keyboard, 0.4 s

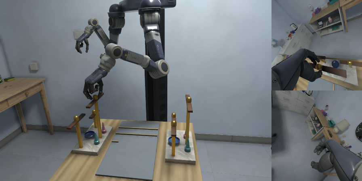R -419 211 1530, 0 100 1, -84 0 -54, 30, tips 15 24 125, 24 70 126, 7 69 125, -10 40 66, -21 39 59. L -219 341 891, 0 100 0, 89 0 45, 28, tips 15 -25 124, 24 -68 125, 6 -68 126, -10 -40 64, -21 -39 59. Base. Camera 605, -2 34 94, 100 5 0

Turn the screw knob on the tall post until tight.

R> x1 L> f1 q42 x1 ring 0 0 1
